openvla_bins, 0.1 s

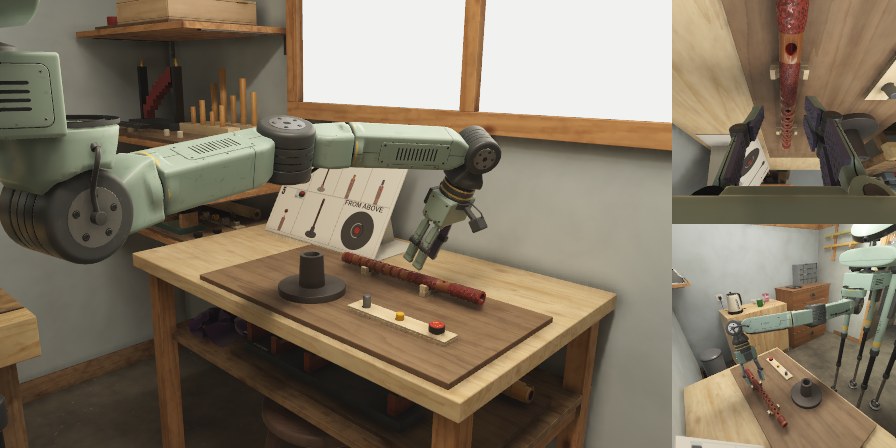R 182 61 1187, -31 80 52, -71 18 -68, 52. Base. Camera 1190, 0 -97 -25

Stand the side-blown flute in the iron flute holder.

127 131 129 128 128 128 109 128 128 128
